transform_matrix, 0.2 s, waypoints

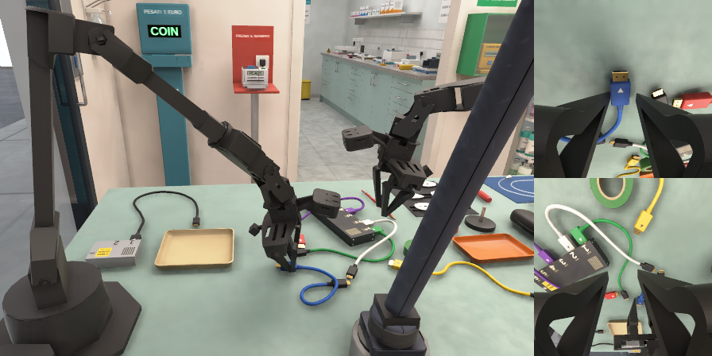R 243 -56 121, 7 19 -98, -100 3 -6, 33. L 212 111 16, 6 -29 -95, 97 -19 12, 29. Camera -354 178 426, 92 -2 -38, -2 -100 1
right matrix: -0.022 -0.997 0.068 0.243 -0.981 0.034 0.192 -0.056 -0.194 -0.062 -0.979 0.121; gripper: 0.033
left matrix: 0.219 0.974 0.058 0.212 0.937 -0.193 -0.292 0.111 -0.274 0.118 -0.955 0.016; gripper: 0.029

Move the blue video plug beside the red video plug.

right matrix: -0.022 -0.997 0.068 0.243 -0.981 0.035 0.192 -0.056 -0.194 -0.062 -0.979 0.121
left matrix: 0.217 0.975 0.052 0.211 0.940 -0.195 -0.280 0.114 -0.263 0.109 -0.959 0.017; gripper: 0.030
